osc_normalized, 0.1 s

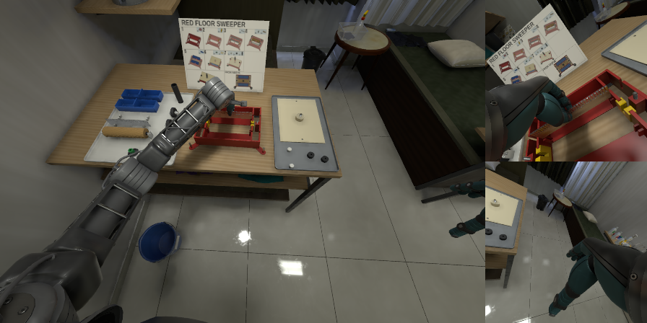R 450 -410 1077, -1 0 -100, 96 -29 -1, 96, tips 15 -12 123, 21 106 124, 4 106 125, -13 107 122. L 710 242 919, 6 2 -100, -97 -25 -6, 0, tips 15 -41 124, 24 -55 125, 6 -55 125, -10 -43 56. Base. Head 19 61. Camera 222 21 1443, 45 15 -88, 32 -95 0

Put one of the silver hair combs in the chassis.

[0.000, 0.000, 0.000, 0.000, 0.000, 0.000, -1.00, 0.000, 0.000, 0.000, 0.000, 0.000, 0.000, 0.000, 0.000, 0.000, 0.000, 0.000, 0.000, 0.000, 0.000, -0.007, 0.000, 0.000, 0.000, 1.00, 0.000, 0.000, 0.000, 0.000, 0.000, 0.000, 0.000, 0.000, 0.000, 0.000, 0.000, 0.000, 0.000, 0.000, 0.000, 0.000, 0.000]
